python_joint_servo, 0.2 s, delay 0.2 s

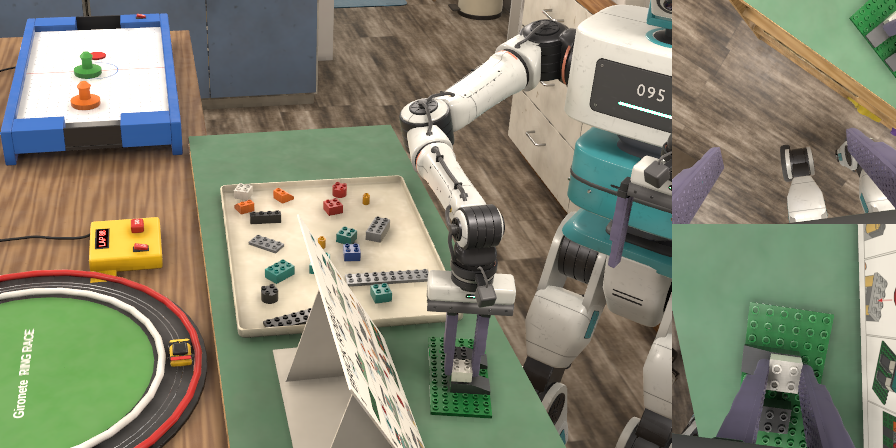R joints 77 15 -83 66 77 -88 17, 551 -82 49, 0 0 -100, 55 -83 0, 30. L joints 107 39 -89 108 -74 97 -111, 414 151 253, 0 0 -100, 0 -100 0, 128. Torso joints 329. Base. Camera 1664 483 1042, -69 -51 -51, -60 80 2
right.servo_j([1.336, 0.260, -1.454, 1.158, 1.339, -1.531, 0.302])
right.gripper.move(0.030)
left.servo_j([1.866, 0.687, -1.547, 1.877, -1.288, 1.701, -1.929])
left.gripper.move(0.128)
torso.move(0.329)
base.move(0.000, 0.000, 0.000)

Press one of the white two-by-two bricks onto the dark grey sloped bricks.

right.servo_j([1.319, 0.253, -1.459, 1.140, 1.328, -1.514, 0.294])
right.gripper.move(0.000)
left.servo_j([1.866, 0.686, -1.548, 1.873, -1.288, 1.701, -1.931])
